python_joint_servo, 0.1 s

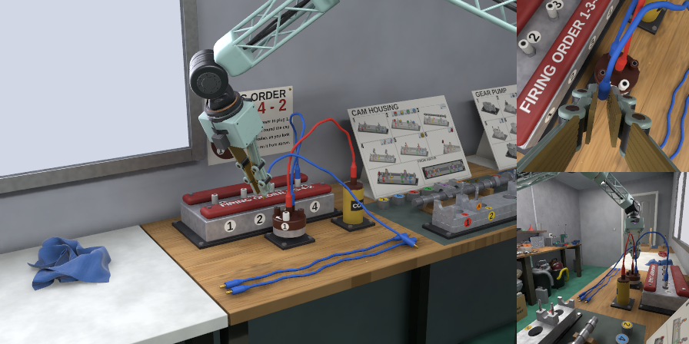R joints 39 58 67 -25 72 133, 647 -668 171, -44 -15 -88, -33 94 1, 14. Torso joints 221. Camera 1348 615 653, -46 -84 -29, -87 48 -3
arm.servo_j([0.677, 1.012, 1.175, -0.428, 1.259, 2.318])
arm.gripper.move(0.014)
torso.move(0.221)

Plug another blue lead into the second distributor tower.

arm.servo_j([0.659, 1.070, 1.143, -0.560, 1.372, 2.370])
arm.gripper.move(0.000)
